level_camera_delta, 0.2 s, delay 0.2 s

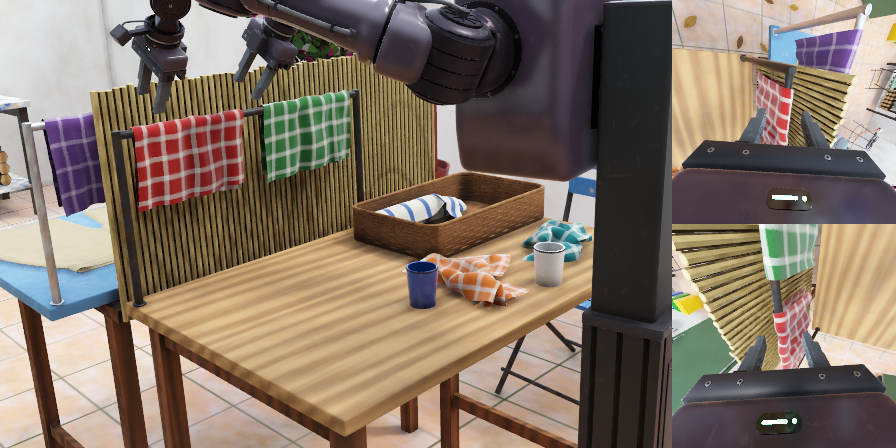R -186 178 1563, -53 83 20, 58 52 -63, 51. L -349 175 1414, -35 85 38, -58 -52 63, 50. Camera 583, -2 29 96, 100 5 0

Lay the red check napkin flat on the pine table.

R490498502500500501500 L496499506500500501500
